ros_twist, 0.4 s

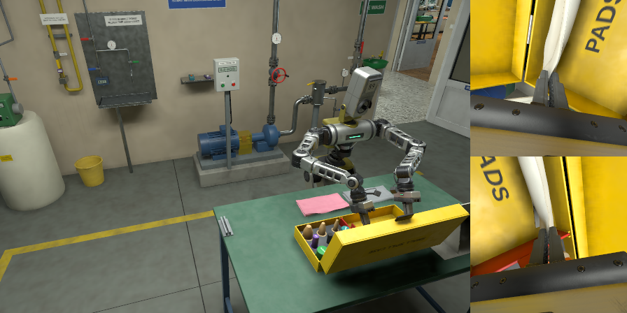R 639 -264 106, 54 11 -83, 84 1 55, 4. L 638 -45 107, 55 -10 -83, -84 -1 -55, 5. Base. Camera 1458 -1076 1037, -84 22 -49, 26 96 -2

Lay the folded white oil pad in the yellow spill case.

right_twist: {linear: {x: -0.049, y: 0.000, z: -0.051}, angular: {x: 0.01, y: 0.11, z: 0.00}}
right_gripper: {position: 0.002}
left_twist: {linear: {x: -0.049, y: 0.000, z: -0.048}, angular: {x: 0.00, y: 0.12, z: 0.00}}
left_gripper: {position: 0.000}
cmd_vel: {linear: {x: 0.000, y: 0.000}, angular: {z: 0.000}}
